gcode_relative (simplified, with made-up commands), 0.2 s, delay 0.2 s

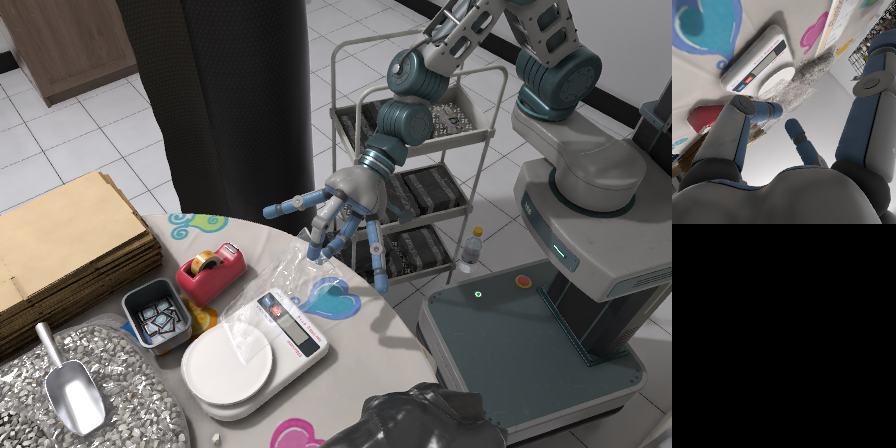R 606 23 153, 72 48 -50, 42 28 87, 12, tips 0 -16 156, 121 0 141, 0 15 155, -121 0 141. Camera 726 522 824, -19 -62 -76, -96 29 -1

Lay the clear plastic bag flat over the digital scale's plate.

G91 G1 X-0.5 Y-0.5 Z-1.9 A0.0 B0.0 C0.0 S11.5
M100 (thumb) 0.0 0.3 -0.1
M100 (middle) 0.0 -1.3 -0.5
